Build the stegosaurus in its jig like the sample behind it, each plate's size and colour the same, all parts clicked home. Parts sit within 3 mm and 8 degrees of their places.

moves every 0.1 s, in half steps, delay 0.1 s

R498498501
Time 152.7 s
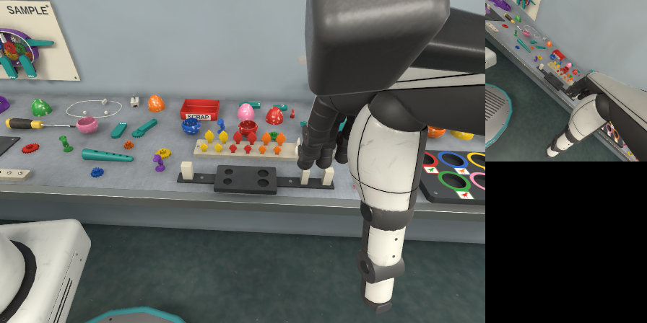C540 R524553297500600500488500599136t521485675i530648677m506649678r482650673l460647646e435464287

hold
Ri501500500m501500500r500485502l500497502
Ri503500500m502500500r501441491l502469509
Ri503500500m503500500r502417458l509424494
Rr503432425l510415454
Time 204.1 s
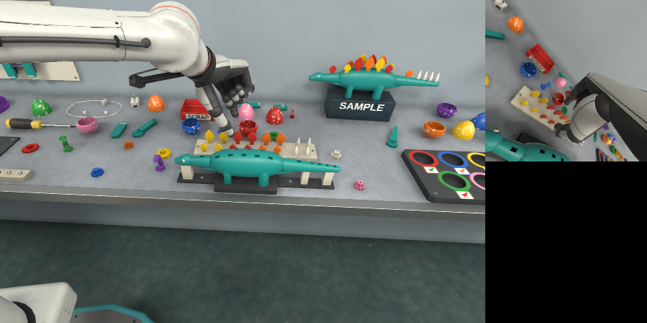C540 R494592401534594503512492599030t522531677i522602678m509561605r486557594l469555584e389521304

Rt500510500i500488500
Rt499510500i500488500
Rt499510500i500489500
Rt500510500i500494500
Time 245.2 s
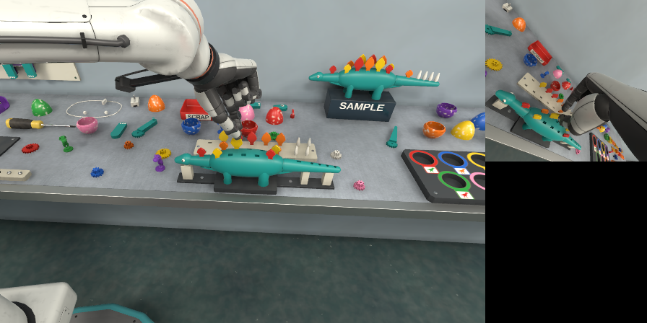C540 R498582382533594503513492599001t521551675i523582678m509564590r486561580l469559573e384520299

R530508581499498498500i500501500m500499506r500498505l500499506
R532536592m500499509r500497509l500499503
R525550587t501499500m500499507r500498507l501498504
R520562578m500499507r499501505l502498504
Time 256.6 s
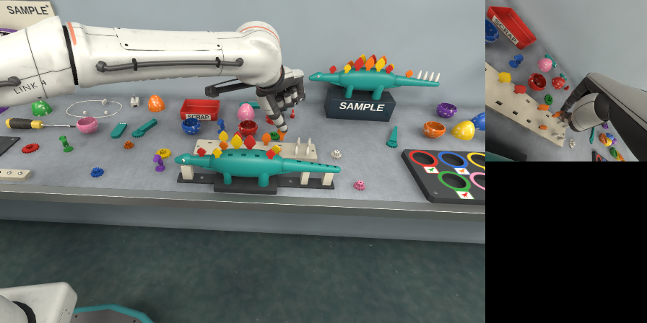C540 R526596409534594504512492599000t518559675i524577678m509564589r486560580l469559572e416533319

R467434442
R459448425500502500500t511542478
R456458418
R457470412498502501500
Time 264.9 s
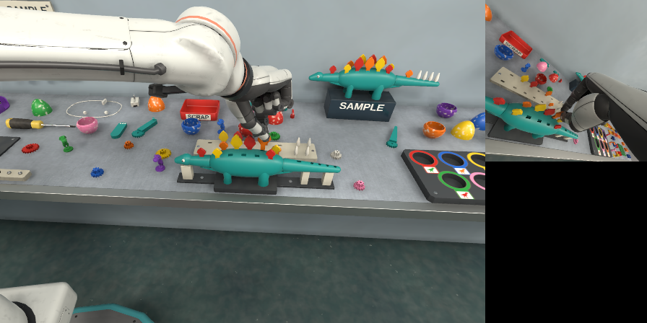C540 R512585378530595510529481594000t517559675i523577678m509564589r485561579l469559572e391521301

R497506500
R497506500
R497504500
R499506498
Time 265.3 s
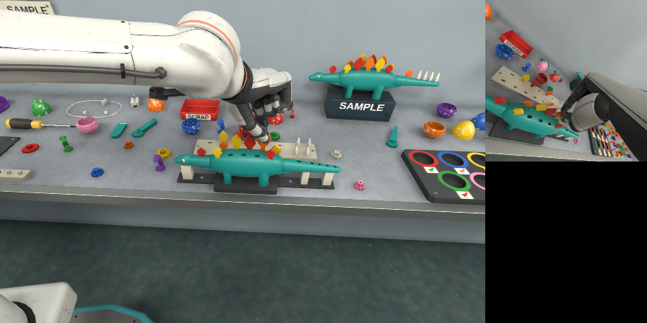C540 R512587378530595510529481594000t517559675i523577678m509564589r485561579l469559572e391521301

R500506500
R500506500
R497506500
hold
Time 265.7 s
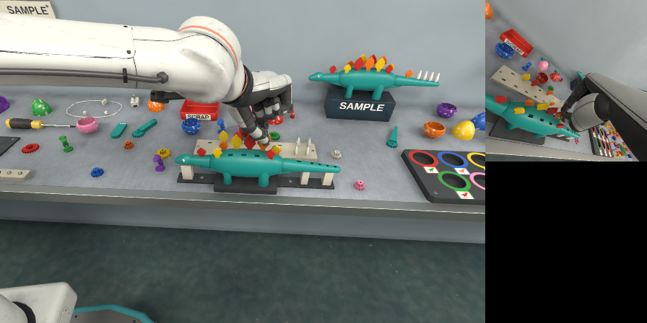C540 R512588378530595510529481594000t517559675i523577678m509564589r485561579l469559572e391521301

hold
hold
R500504500
R500508500
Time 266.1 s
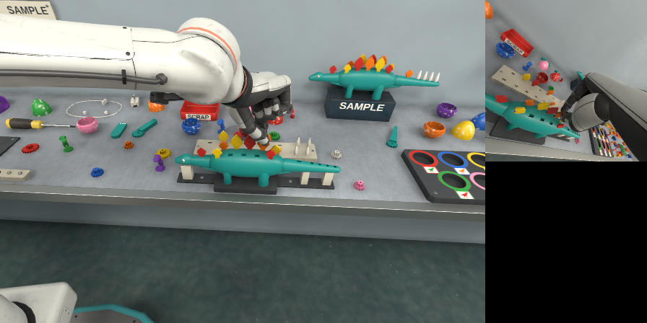C540 R512588378531595510529481594000t517559674i523577678m509564589r485561579l469559572e391521301

R500510500
R499510498
R500512500
R500514500
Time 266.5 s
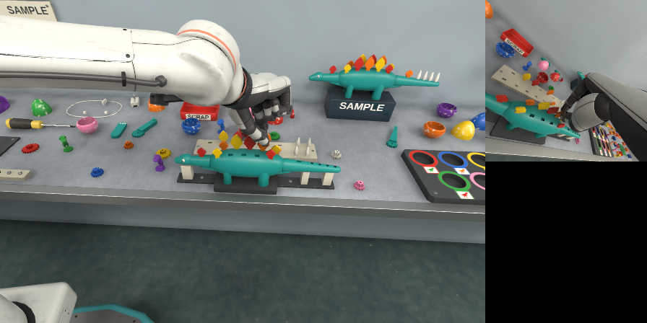C540 R512589378531595510529481594000t517560674i523577678m509564589r485561579l469559572e391521301

hold
R500514500
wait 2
R500506500t504522491i504476490
R500498500t501500500i500499500
R500498500t500499500i500501500
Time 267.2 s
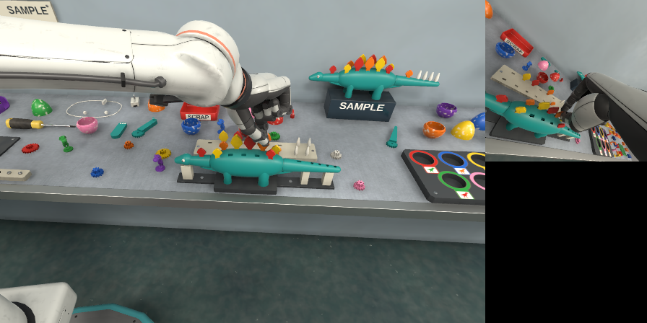C540 R511589378531595510529481594000t517559675i523577678m509564589r485561579l469559572e391521301

Rt500499500i500502500
R500498500t500500499i500502499
R500496500t500499499i499502499
R498490501t500498500i499503500
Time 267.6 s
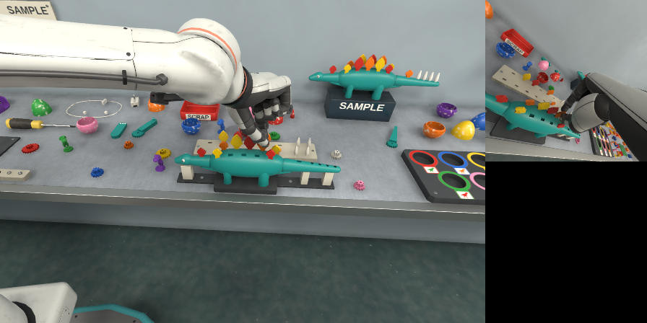C540 R512588378530595510529481594000t517556675i523580677m509564589r485561579l469559572e391521301

R497482500t500498500
R495466504i500501501
R490454513497496500500t501498500m500499502r500499501l500499501
R475468540490488497500t503497501i500501500m500497505r501496504l500497504
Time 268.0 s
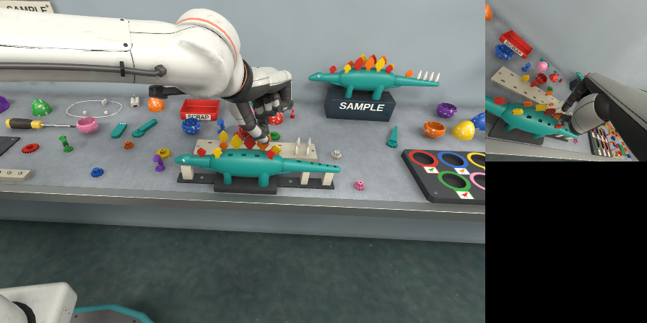C540 R511583379531595510528481594000t517554675i523582678m509564589r485561580l469559572e391521301

R462494565485480494500t503497502i500501500m500496508r501496506l501496505
R456516580485480494500t503498501m499499510r501498508l501498507
R459526580488484494500t502499501m500501507r500500506
R462540578495490497500m500500504r499500503l501500503
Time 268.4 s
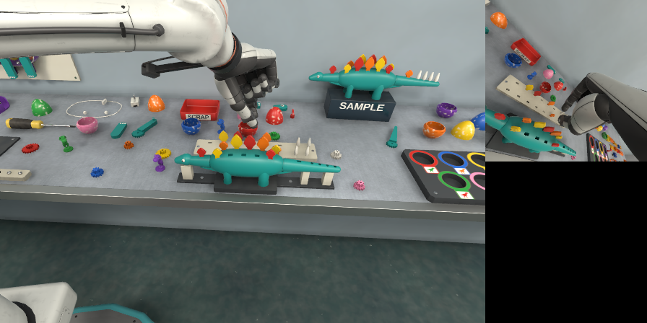C540 R504583393533594504515491598000t520550676i523583678m509561600r487557588l469555579e393522305

R469550570499496498500m500500503r499500503l501500502
R473560567502498499500m500500503r500500503l501500503
R477562558m500501503r500500503
R484560535r500500503l500500502
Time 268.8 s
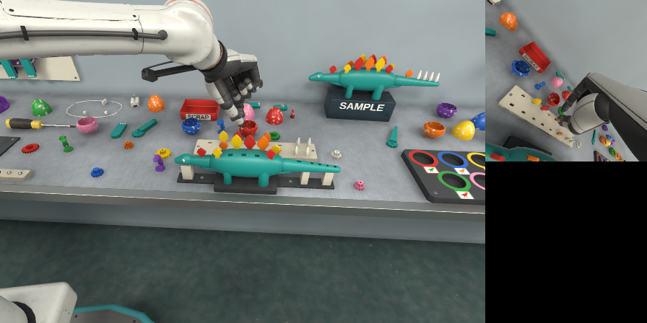C540 R497594408534594503512493599001t521550677i523583678m509561604r486557592l470555583e395523310

R493548513
R497528500
hold
hold
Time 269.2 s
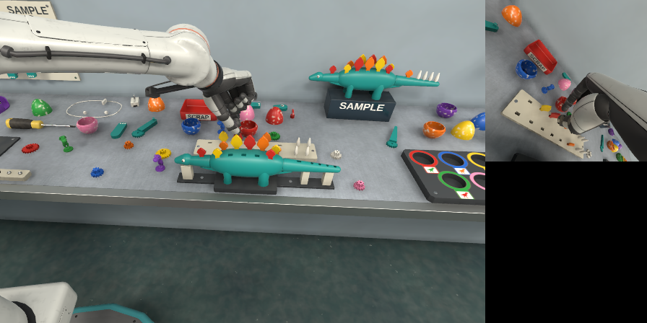C540 R496603411534594503512492599001t521550677i523583678m509562605r486557594l469555584e396523311

hold
hold
hold
R500516500
R498530501t501503500i500498500
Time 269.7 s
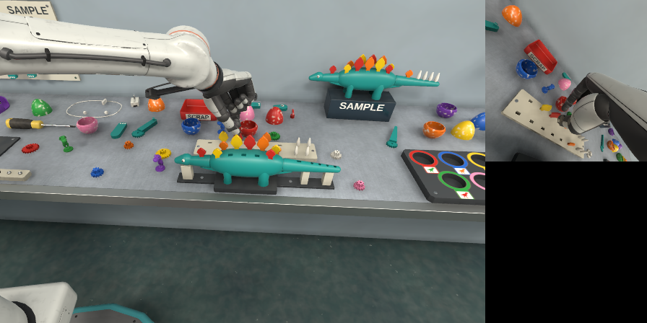C540 R496603411534594504512492599001t521550677i523583678m509562605r486557594l469555584e396523311

R497524500t501505500i500496500
Rt500505500i500495500
Rt500505500i500495500
Rt500505500i501495500
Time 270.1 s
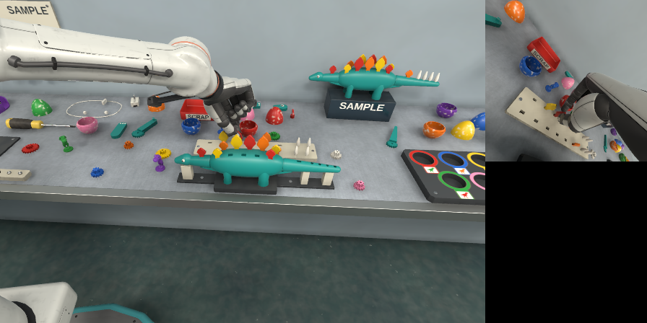C540 R496608411534594504512492599000t521554677i523579678m509562605r486557594l469555584e397524312

Rt501508497i502491497r500500499
Rt503525489i505474488m500500496r500500496l501501497
Rt505541479i508460477l501501496
Rt506545476i508456474m500500495r500500496
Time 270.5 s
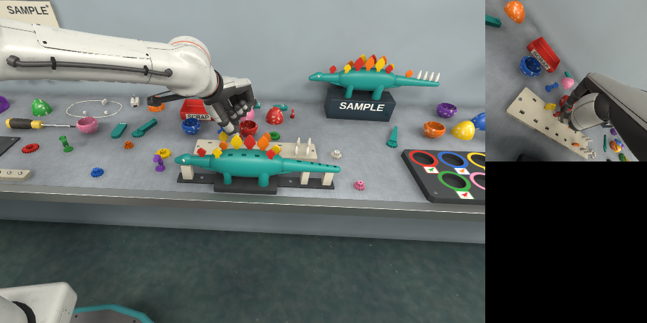C540 R496607411534594504512492599000t522557676i526576678m509562603r486557591l470556582e397524312

Rm500500495r500500496l501501496
R499498498t507544477r500500496
Ri509457475m500500496r500501496l501501497
Rm500500496r500501496l500501497
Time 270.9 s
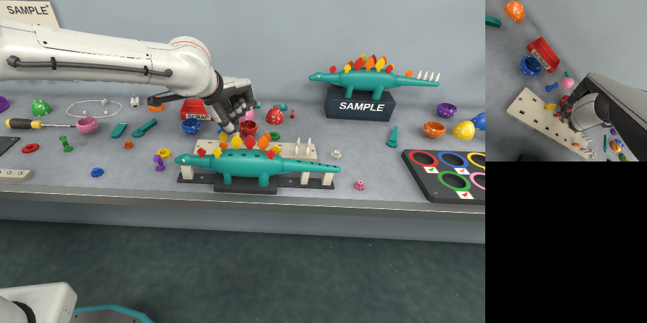C540 R496608411534594504512492599000t521558676i523576678m509562597r486557586l470557578e397524312

hold
R499496498m500500496r499501496l500501497
R499482498
R499462498m500501496r500501497l500501497
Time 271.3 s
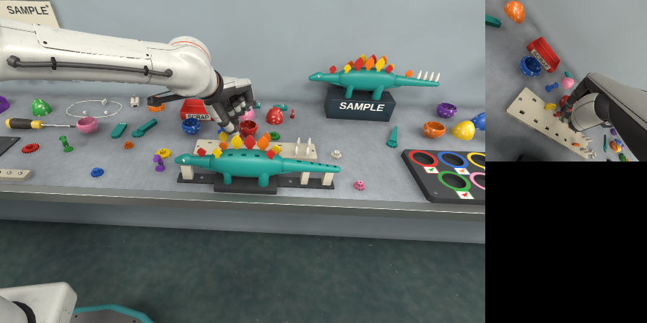C540 R496607411534594504512492599000t521558676i523576678m509562592r486558582l469559574e397524311

R498434494t508544477r500502498
R497414487
R495410461
R492422435498502501500
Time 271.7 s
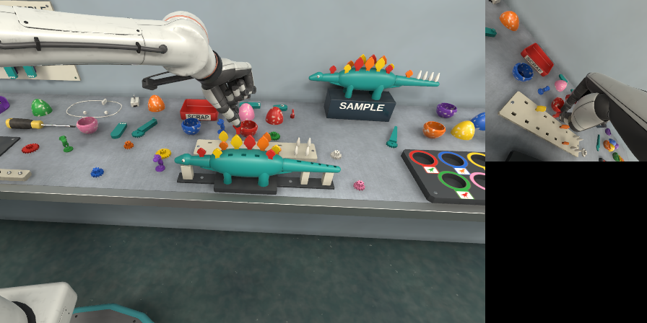C540 R496592409535594504512491599000t519558675i524576677m509563590r486560580l469559572e393522308

R491428418
R491436413
R490446409498502501500
R490462406
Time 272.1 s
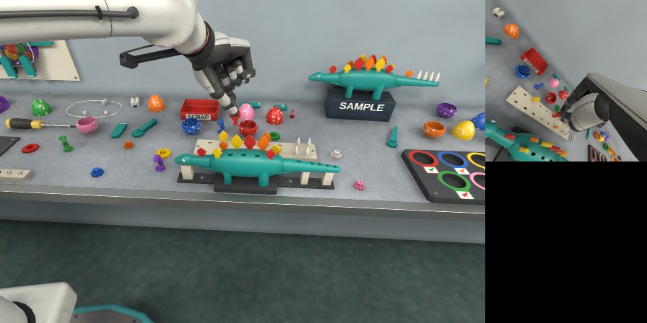C540 R494577392535594504512491599000t519558675i524576677m509563589r486560580l469559572e384520299

R491494411
R492526425t511544477m500501499r499501499
R494552457
R496556485
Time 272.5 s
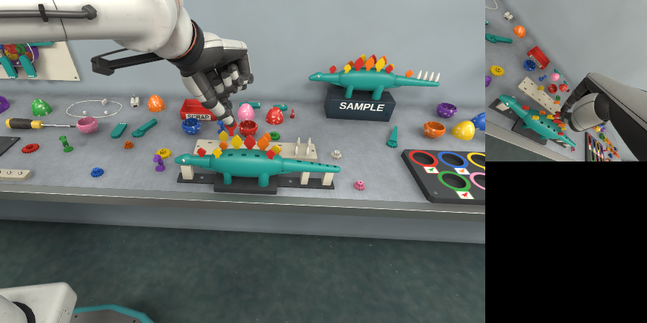C540 R492577375535594504513491599000t519558675i524576677m509564589r486560579l469559572e376520295

R500540500
hold
hold
hold
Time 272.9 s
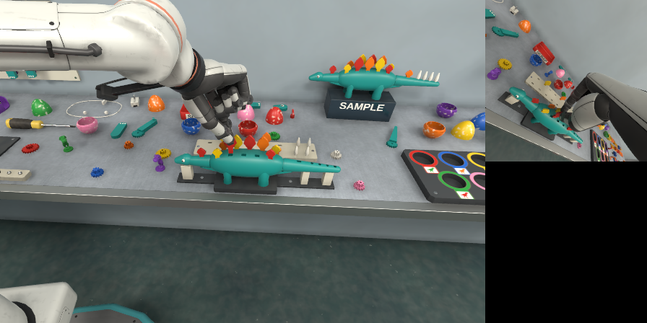C540 R492584374534594503513492599000t519558675i524576677m509564589r485561579l469559572e377520295

hold
R498500501501500502500
R498500501502502503500t512544477i509458476r500501500
R500504500
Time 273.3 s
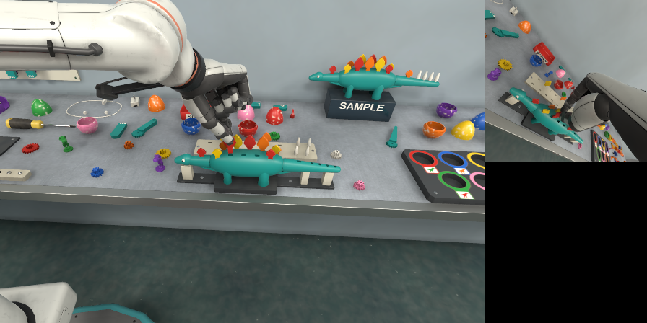C540 R492584374533594503514491599000t519558676i524576677m509564589r485561579l469559572e377520295

R500506500
R500508500
R497508500
R497510500
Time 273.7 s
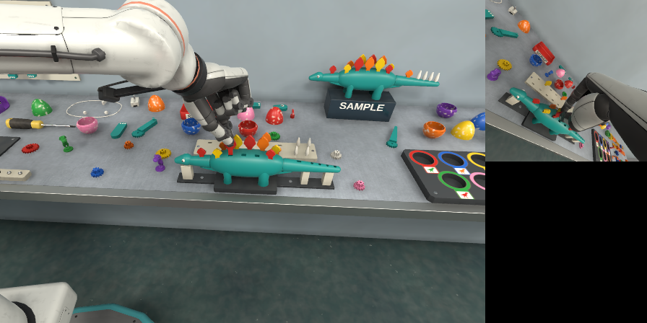C540 R492586374533594504514491599000t519558676i523576677m509564589r486561579l469559572e377520295

R498510501
R500510500
R499510498t513544476
R499510498
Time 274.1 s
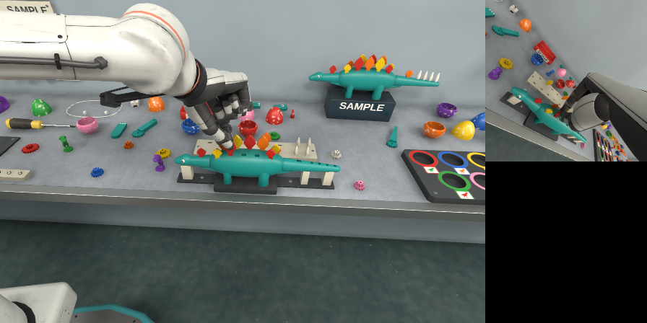C540 R492588374533594504514491599000t519558675i523576677m509564589r486561579l469559572e377520295

R500510500
R500514500
R498516501
R498516501
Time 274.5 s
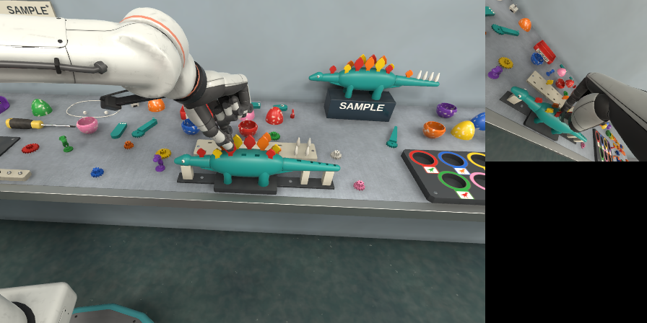C540 R492589374533594504514491599000t519558675i523576677m509564589r486561579l469559572e377520295

R498516501
hold
Rt514545477
R498514501t511535484i507468484
R498508501t504512496i502488496
R500500500t500499500i500501500
R500498500t500499500i500501500
Rt501499500i500502500
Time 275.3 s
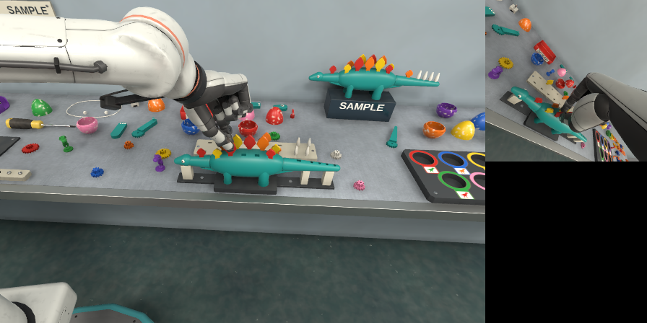C540 R492588374533594504514491599000t519555676i523577678m509564589r486561579l469559572e377520295

R497498500t501499500i500502500
R498496497t501498499i500504499
R498490497t501498499i499504500
R500482497i499502500
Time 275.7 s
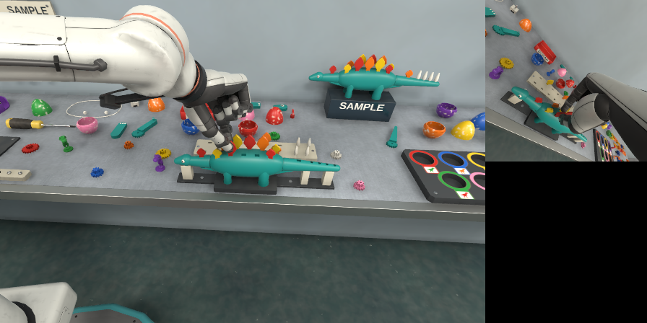C540 R492588374533594504514491599000t520553675i523581677m509564589r486561579l469559572e377520295

R505466506t500498501m500498504r500498503l501498503
R512456519500498500500t501498501i500501500m500499506r501499505l500498505
R530470548499498498500i500501501m500499511r501496506l500497508
R547494573499498498500t501499501i500501501m499499509r500498508l500498507
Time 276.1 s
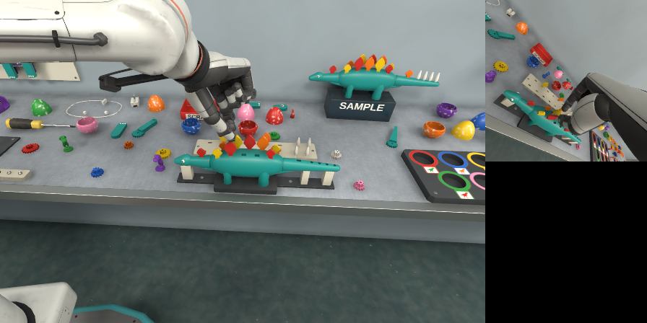C540 R496580379533594504513491599001t520550676i523583678m509563595r487559584l469557577e382520298

R557514585499498498500m499501506r499500506l501500504
R555522586500498497500m500500503r499500506l501500502
R551536582m500500503r500500503l501500502
R548550577t501500500m500500503r500500503
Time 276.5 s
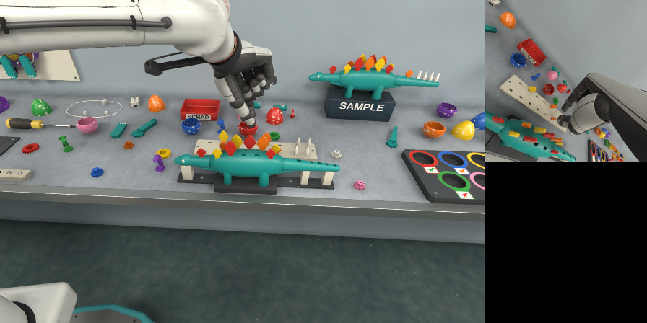C540 R508585396533594502512493599002t521550677i523583678m509562603r486557592l469556582e398523308

R544562572503498498500m500500503r500500502l501500502
R537566563
R524564540
R509556518
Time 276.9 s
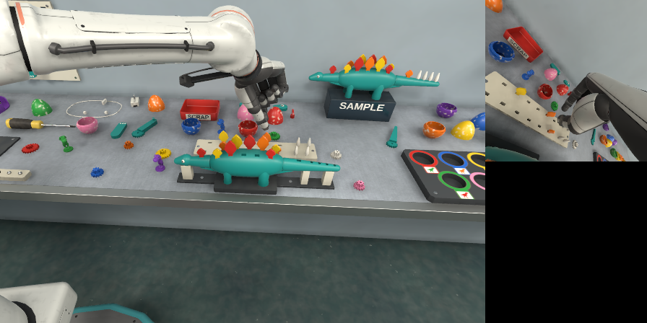C540 R516599409533594503511493599002t521550677i523583678m509562605r486557594l470556584e409529317

R501530504
hold
hold
hold
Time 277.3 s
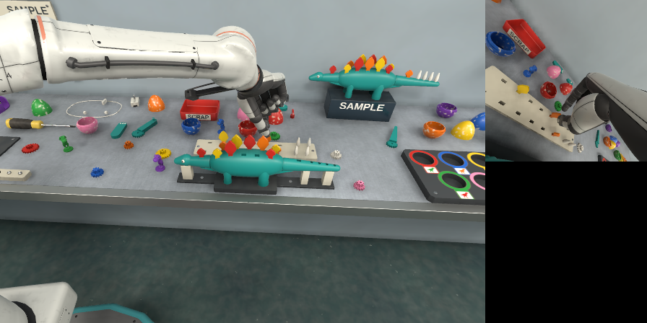C540 R516603410534594504511492599002t521550677i523583678m509562605r486557594l470556584e410529317

R499516498
R499528498
R499522498
hold
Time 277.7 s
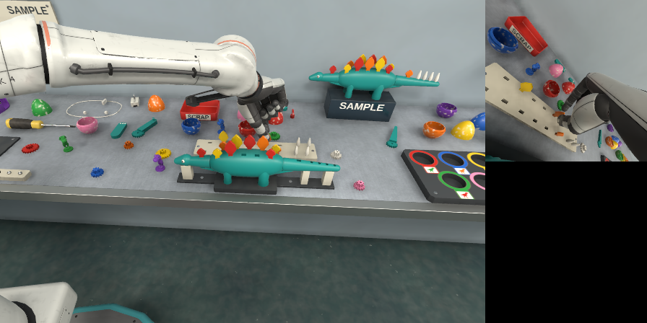C540 R516608410534594504511492599002t521550677i523583678m509562605r486557594l470556584e410529318

hold
Rt500503500i500497500
Rt500505500i500494500
Rt500505500
Rt500505500i501494500
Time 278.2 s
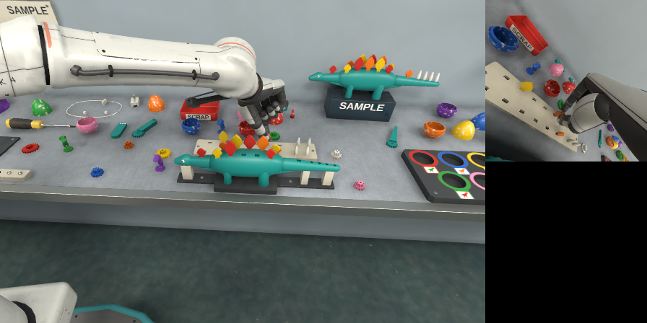C540 R516608410534594504511492599000t522553677i523579679m509562605r486557594l470556584e410529317

Rt500501500i501497500
Rt501517494i503481493m500500498r500500498l500500499
Rt504534484i507465482m500499495r500500496l500500496
Rt506547475i509455473r500500496l501500496
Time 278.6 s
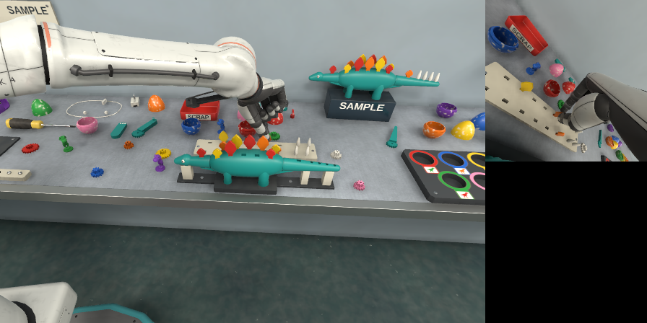C540 R516608410534594504511492599000t521555677i523576679m509562604r486557593l470556583e410529317

Rt506546476m500500495r500500496l501501496
Rm500500495r500500496l501501497
R498496497i509455474r500500496l501501497
R498482497m500500496r500501496l500501497
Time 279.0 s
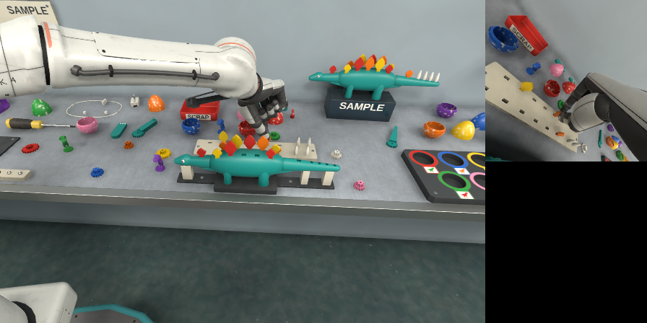C540 R516608410534594504511492599000t522557676i524575678m509562597r486557587l470557578e410529317

R498460497m500500496r500501496l500501497
R495428494
R492408486m500501496r499501496l500501497
R482410461
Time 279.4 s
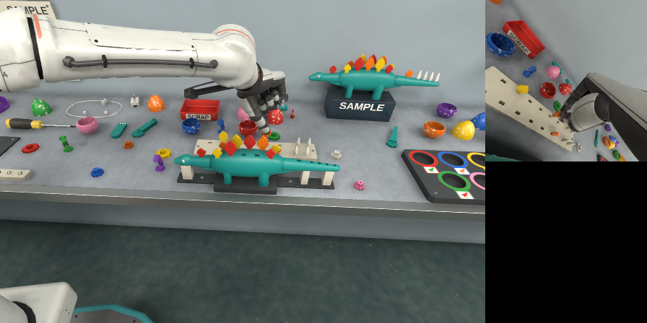C540 R516597409534594504511492599000t522557676i524575678m509562593r486558583l470558575e408528316

R469424435
R463430420m500501498r500502498l500501499
R462436416
R461446411
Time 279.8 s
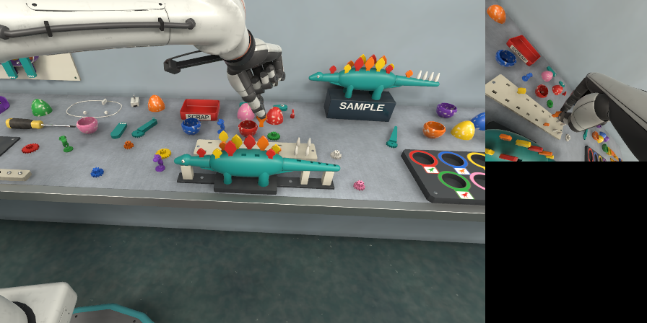C540 R509580395535594505511491599000t522557676i524575678m509564590r486560580l469560572e397523306

R460460410
R462492416
R468524426
R481548456
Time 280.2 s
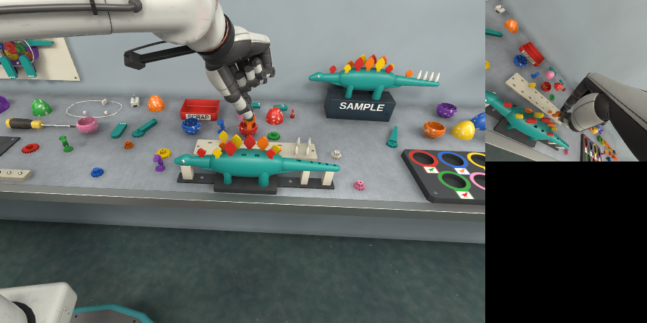C540 R501575377535594505511490599000t521557676i524575678m509564589r486560580l469560572e384520298

R492556483
R499540498
R498514501
hold
